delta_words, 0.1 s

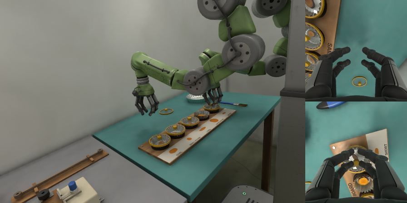R 295 352 938, 8 100 4, 48 0 -87, 7, tips 18 -11 146, 18 11 147, -18 14 147, -18 -13 147. L -71 312 828, 0 100 0, -86 0 51, 28, tips 19 22 147, 18 -22 146, -18 -22 146, -18 22 146. Base. Camera 413, -5 30 95, 99 15 0

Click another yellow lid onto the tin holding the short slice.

R right 1 down 12 near 1 tipaway 0 close 1t500500500i500500500m500472487r500527486 L right 1 close 1t500500500i500500500m500499500r500501500 B500500500
